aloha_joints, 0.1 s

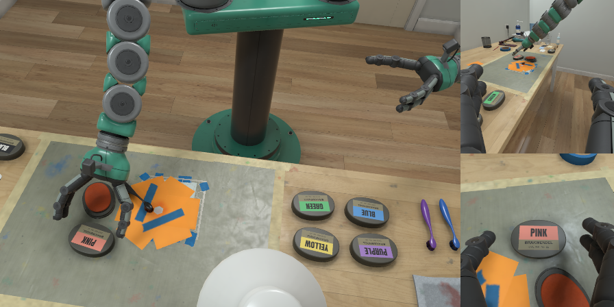R joints 3 16 22 23 40 -7 19, 779 -545 60, 64 -37 -67, -44 -90 8, 109, tips 0 -62 146, 12 63 147, -12 63 147. L joints -3 17 27 20 38 31 -45, 626 104 214, 3 -100 -7, -100 -3 -1, 126, tips 0 75 145, 12 -74 147, -12 -74 147. Camera 1202 -380 747, -62 15 -77, 19 98 5
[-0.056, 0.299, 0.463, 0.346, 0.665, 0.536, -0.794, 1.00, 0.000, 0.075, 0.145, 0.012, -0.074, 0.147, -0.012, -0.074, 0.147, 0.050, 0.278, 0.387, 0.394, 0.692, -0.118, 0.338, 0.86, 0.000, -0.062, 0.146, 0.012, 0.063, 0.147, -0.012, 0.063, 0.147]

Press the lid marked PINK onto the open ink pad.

[-0.056, 0.299, 0.463, 0.346, 0.665, 0.536, -0.794, 1.00, 0.000, 0.075, 0.145, 0.012, -0.074, 0.147, -0.012, -0.074, 0.147, -0.007, 0.302, 0.426, 0.369, 0.633, -0.108, 0.368, 0.82, 0.000, -0.057, 0.147, 0.012, 0.060, 0.148, -0.012, 0.060, 0.148]
